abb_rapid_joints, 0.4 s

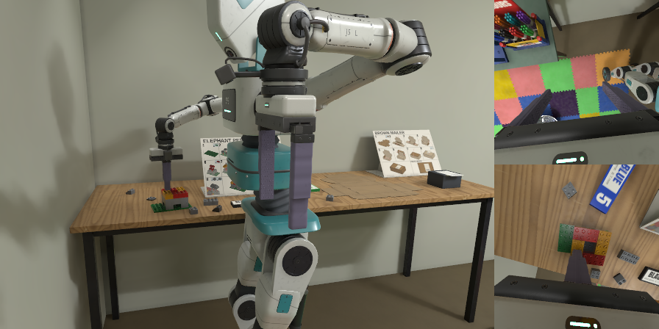R joints 78 81 -95 125 78 -77 125, 336 -354 877, 0 0 -100, -99 -17 0, 0. L joints 53 130 -55 106 113 -89 -18, 186 597 1092, 0 0 -100, 0 -100 0, 128. Torso joints 400. Base. Camera 364 1074 1257, -25 -95 -20, -97 25 1
T_ROB_R: MoveAbsJ [77.7,81.2,-95.4,124.6,78.0,-76.8,125.3], vmax, fine, tool0;
T_ROB_R: g_MoveTo 0.0;
T_ROB_L: MoveAbsJ [53.3,130.4,-54.6,105.6,113.5,-89.2,-17.8], vmax, fine, tool0;
T_ROB_L: g_MoveTo 128.0;
Set_torso [400.2];
Set_base [0.0,0.0,0.0];

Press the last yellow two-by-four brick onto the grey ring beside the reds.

T_ROB_R: MoveAbsJ [76.3,82.0,-95.7,122.4,77.5,-75.0,122.5], vmax, fine, tool0;
T_ROB_R: g_MoveTo 0.1;
T_ROB_L: MoveAbsJ [53.3,130.4,-54.7,105.6,113.4,-89.1,-17.8], vmax, fine, tool0;
